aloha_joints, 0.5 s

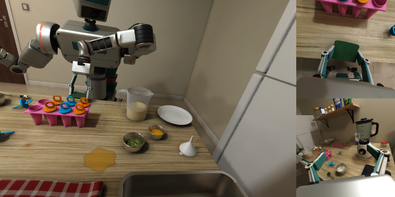R joints 9 43 68 126 -92 84 -51, 488 -494 288, 84 54 -7, 54 -84 3, 144. L joints 134 11 -104 130 104 -95 -36, 475 14 40, 41 -5 -91, -11 -99 0, 79. Torso joints 127. Camera 1195 282 404, -89 15 -43, 9 98 15
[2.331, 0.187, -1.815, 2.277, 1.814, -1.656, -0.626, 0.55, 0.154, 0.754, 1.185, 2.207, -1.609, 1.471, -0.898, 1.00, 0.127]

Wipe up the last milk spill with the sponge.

[2.485, 0.328, -1.642, 2.147, 2.111, -1.709, -0.953, 0.53, 0.153, 0.754, 1.184, 2.207, -1.610, 1.471, -0.898, 1.00, 0.128]
